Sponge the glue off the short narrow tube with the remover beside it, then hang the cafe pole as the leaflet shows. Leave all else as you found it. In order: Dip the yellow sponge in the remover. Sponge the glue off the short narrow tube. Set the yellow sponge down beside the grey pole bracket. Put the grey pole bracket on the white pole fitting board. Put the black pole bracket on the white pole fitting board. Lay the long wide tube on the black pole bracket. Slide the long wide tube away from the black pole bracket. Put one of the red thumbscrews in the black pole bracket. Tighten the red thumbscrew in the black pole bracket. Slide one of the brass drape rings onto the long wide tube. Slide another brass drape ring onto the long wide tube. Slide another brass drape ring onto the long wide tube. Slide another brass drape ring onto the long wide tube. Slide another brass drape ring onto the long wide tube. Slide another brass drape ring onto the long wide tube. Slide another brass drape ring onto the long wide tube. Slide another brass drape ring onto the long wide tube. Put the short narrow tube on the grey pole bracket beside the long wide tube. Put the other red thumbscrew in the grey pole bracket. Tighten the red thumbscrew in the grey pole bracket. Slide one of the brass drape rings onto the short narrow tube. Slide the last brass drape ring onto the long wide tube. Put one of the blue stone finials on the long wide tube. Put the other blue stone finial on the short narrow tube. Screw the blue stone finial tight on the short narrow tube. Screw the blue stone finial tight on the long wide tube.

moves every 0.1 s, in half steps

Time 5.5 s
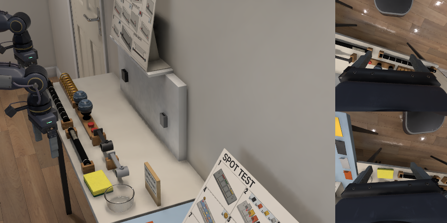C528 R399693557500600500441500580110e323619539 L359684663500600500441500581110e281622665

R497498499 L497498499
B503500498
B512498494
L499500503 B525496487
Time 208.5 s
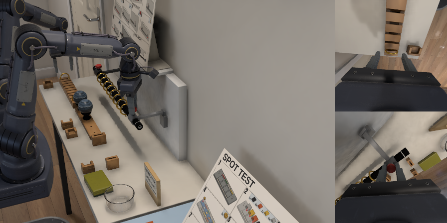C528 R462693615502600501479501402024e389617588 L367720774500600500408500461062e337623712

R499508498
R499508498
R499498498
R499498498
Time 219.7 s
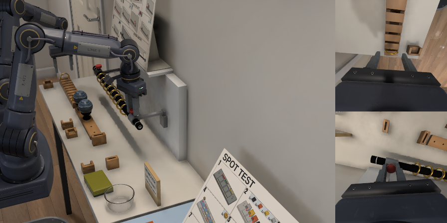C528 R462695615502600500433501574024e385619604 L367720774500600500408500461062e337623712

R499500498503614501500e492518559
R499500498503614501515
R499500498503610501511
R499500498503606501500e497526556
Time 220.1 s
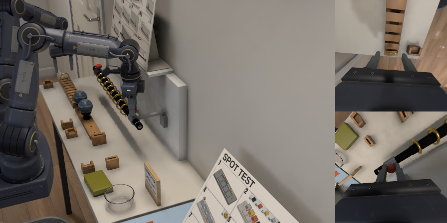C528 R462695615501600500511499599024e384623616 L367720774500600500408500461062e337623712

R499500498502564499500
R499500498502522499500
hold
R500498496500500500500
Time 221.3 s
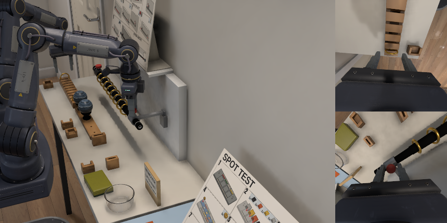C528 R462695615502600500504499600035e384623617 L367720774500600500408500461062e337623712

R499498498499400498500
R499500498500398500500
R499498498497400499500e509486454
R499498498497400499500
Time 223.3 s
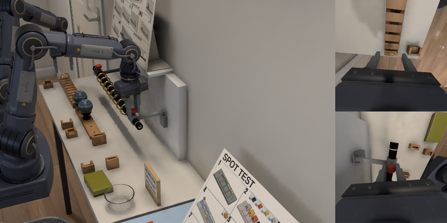C528 R462695615502600501419502441024e389617589 L367720774500600500408500461062e337623712

R499500498501610502500
R499500498503610501500e491502539
R499500498503612501500
R499500498503612501500
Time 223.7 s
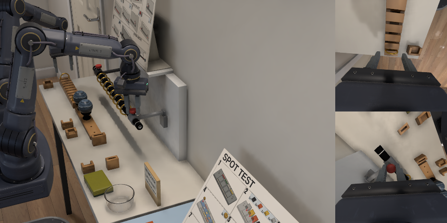C528 R462695615501600500404501529024e387618596 L367720774500600500408500461062e337623712

R499500498503610501500e489508547
R499500498503612501500
R499500498503612501500
R499500498503610501500e492518555
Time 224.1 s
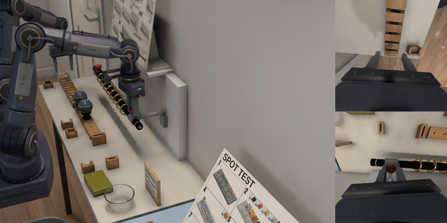C528 R462695615501600501455500589024e385620606 L367720774500600500408500461062e337623712

R499500498503610501500
R499500498502612499500
R499500498502612499500e497526559
R499500498503610501500
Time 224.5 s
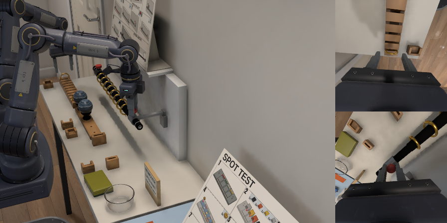C528 R462695615501600501536499593024e384625619 L367720774500600500408500461062e337623712

R499498498503610501514
R499500498502612499511e503534554
R499500498502598499500
R499498498502518499500
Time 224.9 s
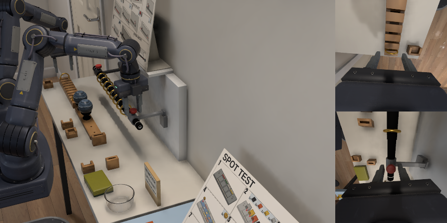C528 R462695616501600500587498550038e384631629 L367720774500600500408500461062e337623712

R498500497500436500500e497480473
R498498497499396498500
R499498498499388498500
R501498497497388499500e501472445
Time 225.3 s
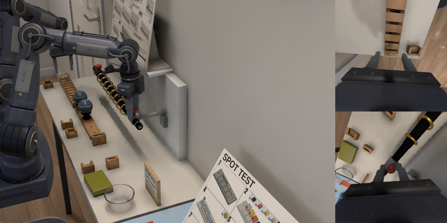C528 R462695616501600501532499595035e383625620 L367720774500600500408500461062e337623712

R500500496497390499500
R498500497499390498500e505478447
R498498497499388498500
R499498498497390499500
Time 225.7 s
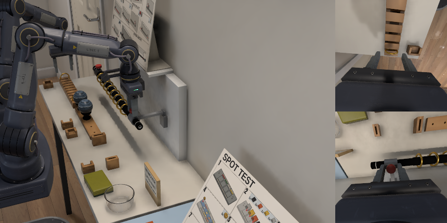C528 R462695615502600501463500593035e384620609 L367720774500600500408500461062e337623712

R499498498497388499500e512488450
R499500498500390500500
R499500498500390500500
R501498497499392498500e511494460
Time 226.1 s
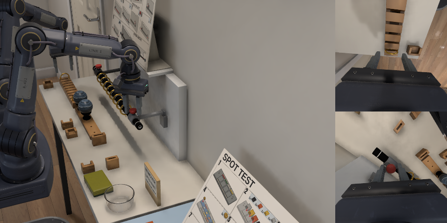C528 R462695615501600501403501525035e387618597 L367720774500600500408500461062e337623712

R499498498499390498500
R497498499497390499500
R498498497497390499500e511498469
R498498497499388498500
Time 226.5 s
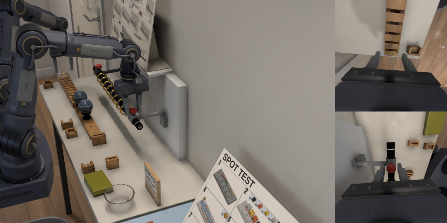C528 R462695615501600500416501446035e389617590 L367720774500600500408500461062e337623712

R499500498499392498480
R499500498499388498500e510502478
R499500498500402500500
R499498498500478500500
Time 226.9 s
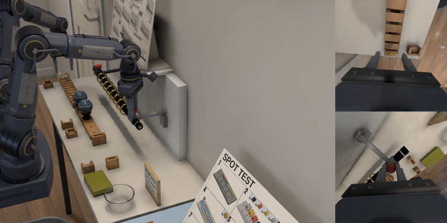C528 R462695615501600501471501404025e391618584 L367720774500600500408500461062e337623712

R501498497500562500500
R499498498502604499500
R499498498502612499500e489500531
R499498498503612501500
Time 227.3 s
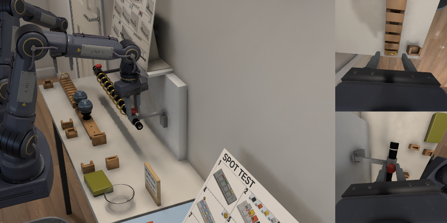C528 R462695615502600500414502449024e390617588 L367720774500600500408500461062e337623712

R499498498503612501500
R499498498503610501500e489502540
R499498498501610502500
R499498498501610502500
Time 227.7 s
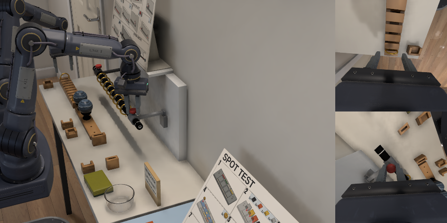C528 R462695615501600501402501518024e387618596 L367720774500600500408500461062e337623712

R498498497502612499500e489508547
R498500497502610499500
R497498499503610501500
R499498498503610501500e493516556
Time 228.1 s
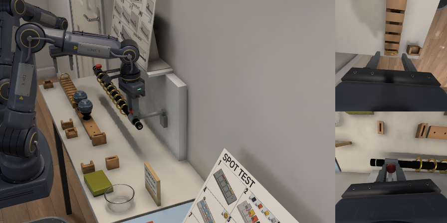C528 R462695615501600501456500590024e385620606 L367720774500600500408500461062e337623712

R498498497503610501500
R497498499503610501500
R497498499503610501500e497526556
R497498499503610501500
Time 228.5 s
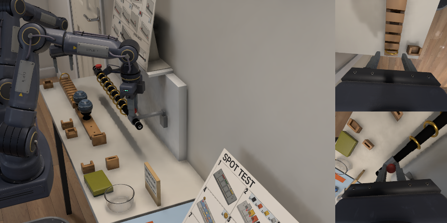C528 R462695615501600500536499593024e384624618 L367720774500600500408500461062e337623712

R499498498503610501514
R498498497503610501511e505534553
R499498498502602499500
R499498498502566499500
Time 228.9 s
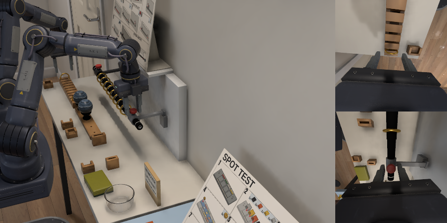C528 R462695616502600500590499543035e384632630 L367720774500600500408500461062e337623712

R498500497502524499500
hold
R499500498
hold
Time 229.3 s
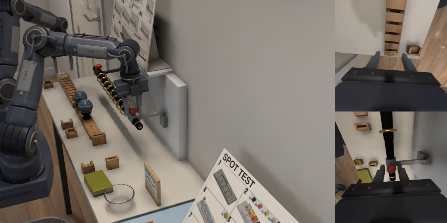C528 R462695616502600501592498539035e384632631 L367720774500600500408500461062e337623712

hold
hold
R498500497500502500500
R498500497500496500500
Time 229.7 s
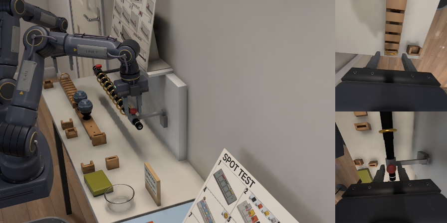C528 R462695615502600500592498538035e384632631 L367720774500600500408500461062e337623712

R499498498500458500500
R499498498500414500500e498474463
R501498497499392498500
R500500496497388499500
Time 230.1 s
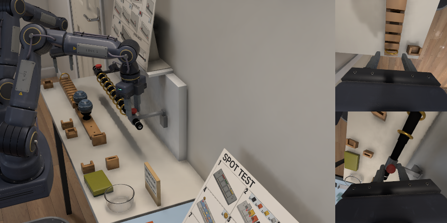C528 R462695615502600501561498579035e384627624 L367720774500600500408500461062e337623712

R498498497497390499500
R499498498499388498500e504474446
R499498498500388500500
R500500496497388499500
